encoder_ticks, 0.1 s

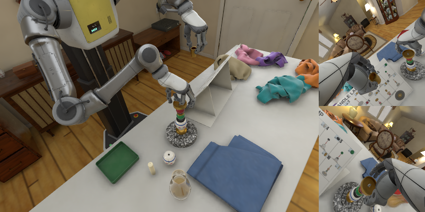R joints 34 33 -45 117 18 -90 56, 614 -127 1013, 0 -1 -100, 99 10 0, 66, tips 12 10 134, 26 92 136, 7 92 135, -11 45 68. L joints 67 53 -68 131 45 -80 76, 586 84 1145, 0 0 -100, -96 30 0, 20, tips 16 -32 134, 27 -70 135, 8 -67 135, -11 -47 60. Torso joints 864. Camera 848 -564 1492, -44 56 -70, 85 51 -12
2435,2421,1532,3384,2255,1027,2682,66,12,10,134,26,92,136,7,92,135,-11,45,68,2816,2652,1270,3534,2559,1137,2910,20,16,-32,134,27,-70,135,8,-67,135,-11,-47,60,864

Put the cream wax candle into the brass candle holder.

2438,2441,1558,3409,2283,1008,2672,60,12,14,134,26,88,136,7,87,135,-10,43,72,2821,2622,1262,3523,2547,1110,2940,6,9,-50,128,24,-59,131,7,-62,132,-11,-47,60,864
